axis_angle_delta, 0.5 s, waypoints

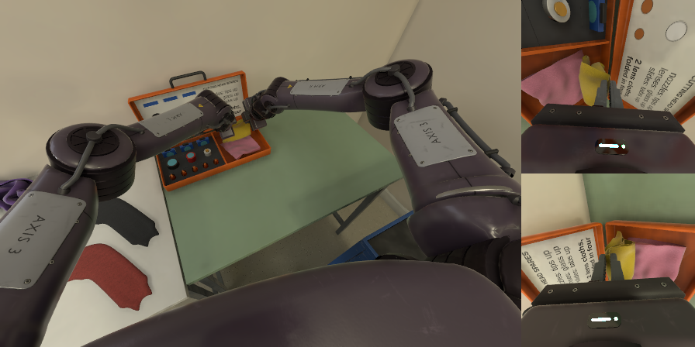R 767 -147 106, 65 18 -73, -72 -13 -68, 9. L 754 -55 107, 68 -8 -72, 73 13 67, 4. Base. Head -16 54. Camera 129 -22 640, 56 -16 -82, -27 -96 0

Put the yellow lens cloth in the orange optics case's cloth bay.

right position: -4.5 -0.7 -3.8; rotation: -0.15 0.99 -0.07 5.3; gripper: 0.5
left position: -4.5 -0.8 -3.9; rotation: -0.17 0.98 0.00 5.1; gripper: 0.6
base: 0.0 0.0 0.0
head: -0.1 0.0
